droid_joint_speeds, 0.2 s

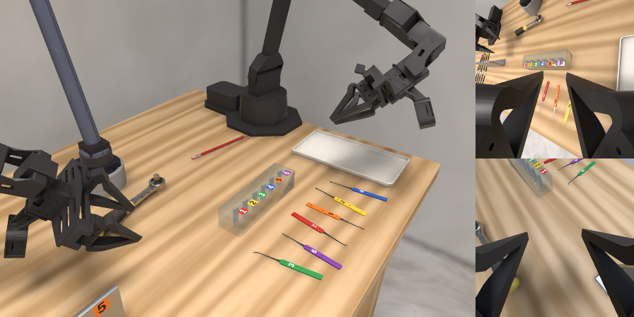R joints 63 -2 133 14 4 169, 245 -91 94, 30 65 -70, 88 -47 -5, 66. L joints 6 14 99 38 99 0, 360 316 155, -50 -56 -66, -16 80 -57, 28. Camera 670 -325 491, -56 64 -53, 75 66 0

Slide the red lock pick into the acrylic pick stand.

[0.00, 0.00, 0.00, 0.00, 0.00, 0.00, 0.00, 0.34, 0.42, -0.53, -0.20, 0.15, -1.29, 0.57]
